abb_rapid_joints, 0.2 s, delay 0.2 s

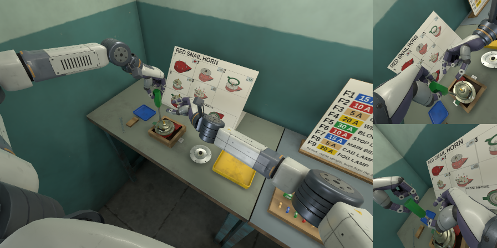R joints 59 -4 -85 64 -3 -15 144, 584 302 164, -5 95 -31, 100 6 0, 23, tips 15 21 124, 16 73 126, 6 44 74, -10 40 66, -21 39 60. L joints 98 70 -106 94 99 -45 -12, 583 367 206, 0 1 -100, -85 52 0, 11, tips 15 -28 124, 15 -64 125, 7 -45 63, -10 -43 56, -22 -42 51. Torso joints 776. Base. Head 24 48. Camera 122 32 646, 61 27 -74, 41 -91 0
T_ROB_R: MoveAbsJ [58.9,-4.0,-85.3,63.9,-2.9,-15.2,143.7], vmax, fine, tool0;
T_ROB_R: g_MoveTo 22.7;
T_ROB_R: Set_thumb [14.9,20.9,124.2];
T_ROB_R: Set_index [15.5,73.4,125.6];
T_ROB_R: Set_middle [6.2,43.7,74.0];
T_ROB_R: Set_ring [-10.0,40.3,65.9];
T_ROB_R: Set_little [-21.5,38.8,59.9];
T_ROB_L: MoveAbsJ [98.1,70.2,-106.3,93.8,99.0,-44.8,-11.9], vmax, fine, tool0;
T_ROB_L: g_MoveTo 11.3;
T_ROB_L: Set_thumb [14.9,-28.0,123.9];
T_ROB_L: Set_index [15.4,-64.1,125.2];
T_ROB_L: Set_middle [6.9,-44.6,63.0];
T_ROB_L: Set_ring [-10.2,-42.7,55.9];
T_ROB_L: Set_little [-21.9,-41.5,50.9];
Set_torso [776.3];
Set_base [0.0,0.0,0.0];
Set_head [24.1,48.0];

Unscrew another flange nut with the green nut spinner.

T_ROB_R: MoveAbsJ [59.0,-4.1,-85.4,63.8,-2.8,-15.1,143.7], vmax, fine, tool0;
T_ROB_R: g_MoveTo 22.8;
T_ROB_R: Set_thumb [15.1,20.7,124.2];
T_ROB_R: Set_index [15.5,73.7,125.6];
T_ROB_R: Set_middle [6.1,43.7,74.2];
T_ROB_R: Set_ring [-10.0,40.3,65.6];
T_ROB_R: Set_little [-21.2,38.9,60.0];
T_ROB_L: MoveAbsJ [100.5,69.4,-108.9,104.3,63.8,-53.2,49.2], vmax, fine, tool0;
T_ROB_L: g_MoveTo 0.0;
T_ROB_L: Set_thumb [16.2,-39.7,121.0];
T_ROB_L: Set_index [17.4,-53.5,122.4];
T_ROB_L: Set_ring [-10.3,-43.6,55.4];
T_ROB_L: Set_little [-21.5,-41.5,50.8];
Set_head [23.9,48.0];
